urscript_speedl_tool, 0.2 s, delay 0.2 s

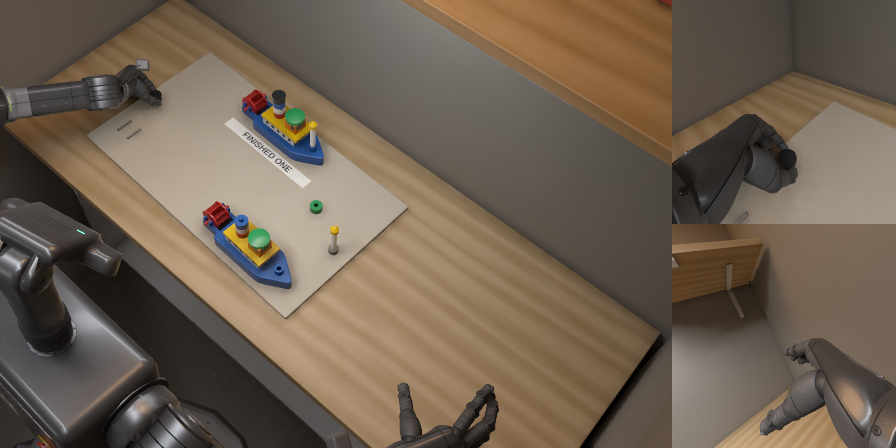R 182 999 356, 29 33 90, 92 -34 -17, 96, tips 15 -12 123, 21 106 124, 4 106 125, -13 107 122, -28 104 102. L -386 1377 1215, 48 86 19, 36 0 -93, 16, tips 15 -24 125, 15 -66 126, 7 -43 74, -10 -41 66, -21 -39 59. Base. Camera 1405, 3 85 53, 100 -3 0

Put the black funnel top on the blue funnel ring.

speedl(in_tool([0.000, 0.000, 0.000, 0.00, 0.00, 0.00]), a=5) # right
rq_move(0) # right
set_thumb([0.000, 0.000, 0.000]) # right
set_index([0.000, 0.000, 0.000]) # right
set_middle([0.000, 0.000, 0.000]) # right
set_ring([0.000, 0.000, 0.000]) # right
set_little([0.000, 0.000, 0.000]) # right
speedl(in_tool([0.063, 0.108, -0.067, -0.09, -0.03, 0.20]), a=5) # left
rq_move(255) # left
set_thumb([0.001, -0.009, -0.003]) # left
set_index([0.002, -0.001, 0.001]) # left
set_middle([0.000, -0.001, -0.011]) # left
set_ring([0.000, 0.000, -0.012]) # left
set_little([0.000, -0.005, -0.011]) # left
set_base([0.000, 0.000, 0.00])
